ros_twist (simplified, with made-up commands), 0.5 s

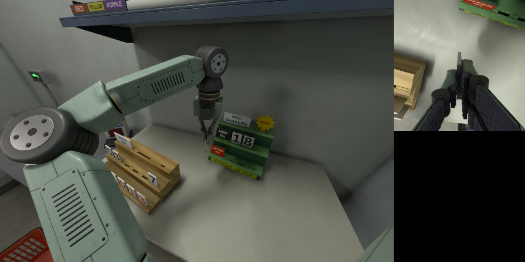R 567 -236 1066, 2 -2 -100, -65 -76 0, 4. Base. Camera 236 -38 1353, 75 -36 -56, -43 -90 0

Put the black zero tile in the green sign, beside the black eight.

twist: {linear: {x: -0.089, y: -0.196, z: 0.020}, angular: {x: 0.00, y: -0.02, z: 1.43}}
gripper: {position: 0.000}
cmd_vel: {linear: {x: 0.000, y: 0.000}, angular: {z: 0.000}}
